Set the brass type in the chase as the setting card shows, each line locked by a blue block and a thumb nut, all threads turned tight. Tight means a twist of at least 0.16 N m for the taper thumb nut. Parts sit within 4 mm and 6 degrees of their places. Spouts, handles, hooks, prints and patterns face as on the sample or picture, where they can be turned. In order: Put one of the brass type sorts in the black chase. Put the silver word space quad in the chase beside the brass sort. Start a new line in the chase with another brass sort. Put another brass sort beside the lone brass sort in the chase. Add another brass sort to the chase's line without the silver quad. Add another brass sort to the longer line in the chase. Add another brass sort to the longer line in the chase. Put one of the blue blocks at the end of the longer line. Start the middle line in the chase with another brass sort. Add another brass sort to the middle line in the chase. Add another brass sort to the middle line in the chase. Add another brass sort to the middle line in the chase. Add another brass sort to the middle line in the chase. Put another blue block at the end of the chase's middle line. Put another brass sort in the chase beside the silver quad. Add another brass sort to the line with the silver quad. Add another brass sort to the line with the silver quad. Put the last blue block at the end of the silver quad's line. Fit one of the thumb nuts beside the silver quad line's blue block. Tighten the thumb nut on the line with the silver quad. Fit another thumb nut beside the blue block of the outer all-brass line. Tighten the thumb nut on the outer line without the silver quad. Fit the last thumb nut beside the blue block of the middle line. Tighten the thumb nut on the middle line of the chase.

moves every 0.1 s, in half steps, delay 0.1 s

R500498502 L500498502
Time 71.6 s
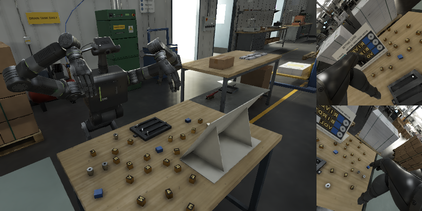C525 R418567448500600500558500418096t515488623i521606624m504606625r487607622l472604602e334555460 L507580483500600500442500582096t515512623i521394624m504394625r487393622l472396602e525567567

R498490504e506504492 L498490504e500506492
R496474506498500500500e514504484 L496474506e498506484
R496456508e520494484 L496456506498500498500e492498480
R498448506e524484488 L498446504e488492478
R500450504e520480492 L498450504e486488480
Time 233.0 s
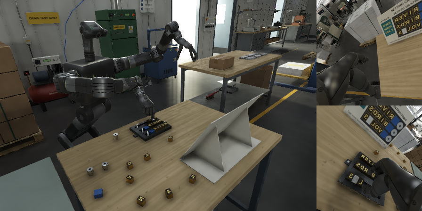C525 R480633503500600499564500423024t515519624i515573625m507544569r490541560l478541555e430566453 L543561562500600500413500549096t515512623i521394624m504394625r487393622l472396602e495563627

R472486387502504500500l501499503e421486421
R470494377m500500501r500500502e411494422
R470498373500504500500m500500501r500500501e405504426
R470498373l500500501e401500436
R470498375500504500500
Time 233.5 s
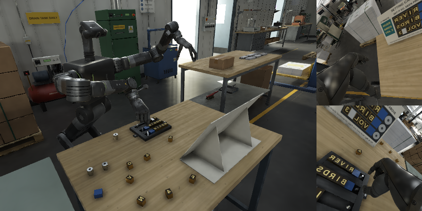C525 R473629469500600500561500421024t515520624i515574625m506544574r490540566l479539559e403563430 L543561562500600500413500549096t515512623i521394624m504394625r487393622l472396602e495563627

R470496373
R468500371500504500500
R470500371e408504472
R470500375498504498500
R472500379
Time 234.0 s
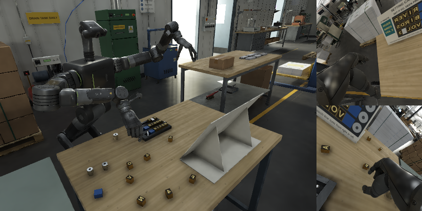C525 R465629435500600501559501419024t515520624i515574625m506544574r490540566l478539560e378565421 L543561562500600500413500549096t515512623i521394624m504394625r487393622l472396602e494563627

R476514398500502500500
R479530418500502500500
R487536446
R493532472
R496518490
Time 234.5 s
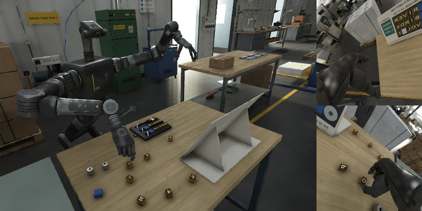C525 R460635413500600501558500418024t515520624i515574625m506544574r490540566l478539560e369569419 L543561562500600500413500549096t515512623i521394624m504394625r487393622l472396602e494563627

hold
hold
hold
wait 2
R500498502
R500498504
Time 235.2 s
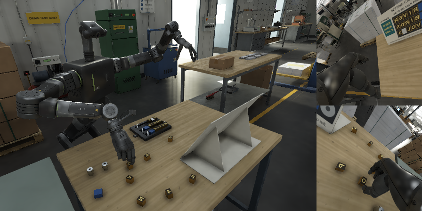C525 R460637412500600500558500418024t515520624i515574625m506544574r490540566l478539560e369570419 L543561562500600500413500549096t515512623i521394624m504394625r487393622l472396602e494563627

R500498504500502500500e504494500
Re502494500
hold
hold
R496512500t500505500i500495500
